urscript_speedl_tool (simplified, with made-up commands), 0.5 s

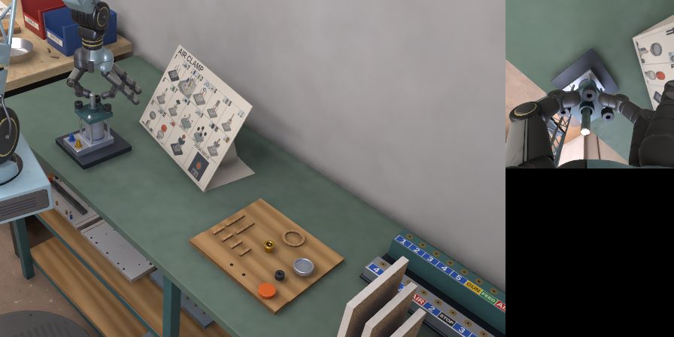R -386 1025 1620, 0 100 0, 100 0 6, 28, tips 0 -27 158, 30 125 157, 0 24 161, -30 124 157. Camera 1187, 6 61 79, 100 -10 0

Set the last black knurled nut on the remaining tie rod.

speedl(in_tool([-0.010, 0.008, -0.073, 0.00, 0.00, 0.01]), a=5)
rq_move(208)
set_thumb([0.000, 0.000, 0.000])
set_index([0.000, 0.000, 0.000])
set_middle([0.000, 0.000, 0.000])
set_ring([0.000, 0.000, 0.000])
